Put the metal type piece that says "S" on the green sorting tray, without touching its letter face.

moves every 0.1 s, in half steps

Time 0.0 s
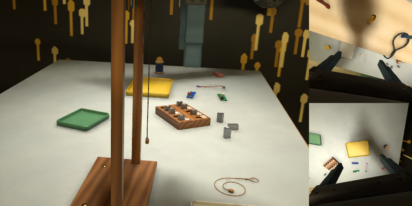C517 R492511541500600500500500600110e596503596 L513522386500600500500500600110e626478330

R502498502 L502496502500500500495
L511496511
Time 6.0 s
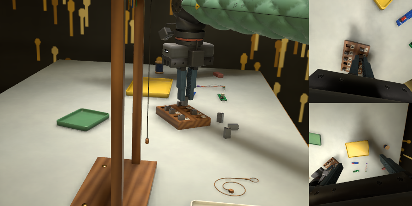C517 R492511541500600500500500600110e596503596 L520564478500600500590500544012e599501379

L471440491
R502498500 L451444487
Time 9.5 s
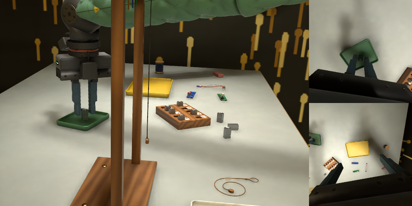C517 R492512541500600500500500600110e597503596 L464571463500600500590500544032e576485409

L504496498
L504488498
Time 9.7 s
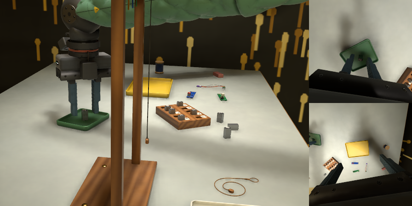C517 R492512541500600500500500600110e597503596 L464571463500600500590500544037e576485409

L504472498
L502452500
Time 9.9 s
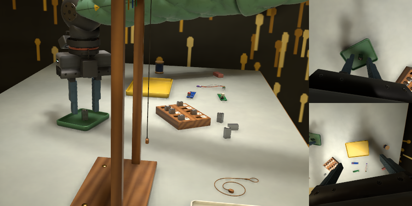C517 R492512541500600500500500600110e597503596 L464569462500600500590500544037e576484408

L502428498
L502414498
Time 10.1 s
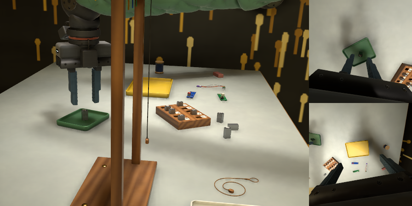C517 R492512541500600500500500600110e597503596 L464563462500600499590500544037e576483405

L502416498
L504434500
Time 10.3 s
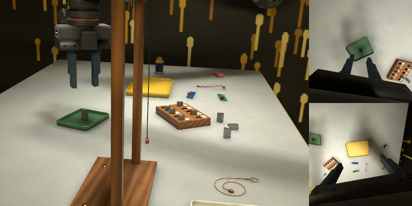C517 R492512541500600500500500600110e597503596 L464553462500600500590500544037e575481402

L504454500
L502470500
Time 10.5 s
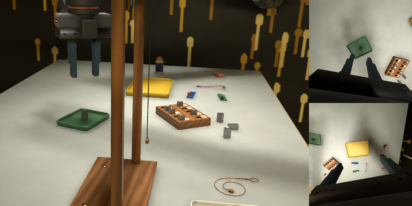C517 R492512541500600500500500600110e597503596 L464549462500600500590500544037e575479400

hold
L502494500
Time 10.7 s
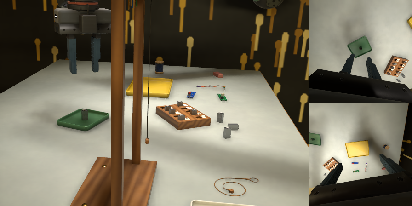C517 R492512541500600500500500600110e597503596 L464547462500600500590500544037e575479400

hold
hold
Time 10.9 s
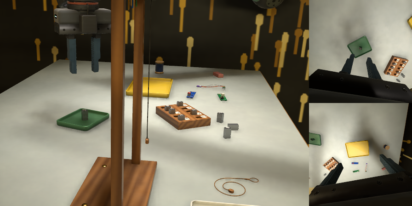C517 R492512541500600500500500600110e597503596 L464547462500600500590500544037e575479400

hold
hold
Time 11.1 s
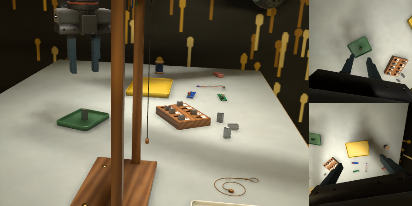C517 R492512541500600500500500600110e597503596 L464547462500600500590500544037e575479400

hold
hold
